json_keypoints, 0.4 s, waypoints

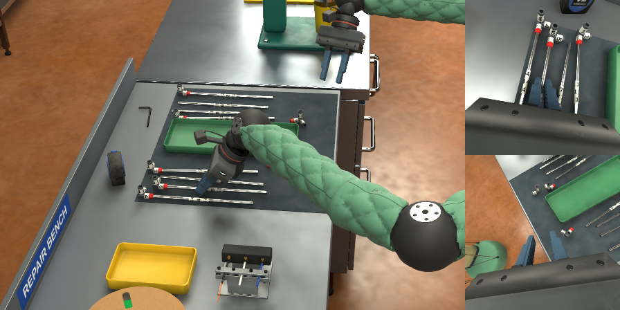R 863 415 1023, -28 55 -78, 89 46 0, 30. L 845 831 900, 41 42 -81, 72 -70 0, 7. Camera -308 1536 1990, 66 -46 -60, -60 -80 -5
{"right": {"points": [897.5, 348.3, 1117.0, 840.9, 403.3, 1023.1, 885.8, 426.3, 1023.2]}, "left": {"points": [796.1, 781.0, 997.7, 854.4, 821.6, 900.0, 835.0, 840.5, 900.1]}}

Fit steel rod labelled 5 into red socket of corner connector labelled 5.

{"right": {"points": [897.1, 347.6, 1116.9, 840.6, 403.5, 1023.4, 885.7, 426.2, 1023.4]}, "left": {"points": [796.1, 781.1, 995.8, 859.8, 816.3, 898.0, 829.8, 845.7, 898.1]}}
